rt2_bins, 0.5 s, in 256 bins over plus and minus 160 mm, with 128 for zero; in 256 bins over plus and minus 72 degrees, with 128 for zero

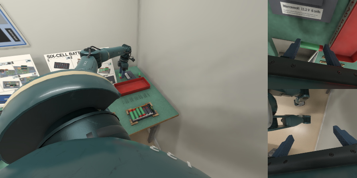R 242 -137 232, -2 18 -98, 99 17 1, 110. L 388 654 67, -24 8 -97, -30 -95 -1, 64. Base. Head 53 42. Camera 79 67 490, 44 59 -67, 80 -60 0

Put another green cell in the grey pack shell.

0 128 128 128 128 128 128 0 117 56 135 125 122 50 132 128 128 128 128 128
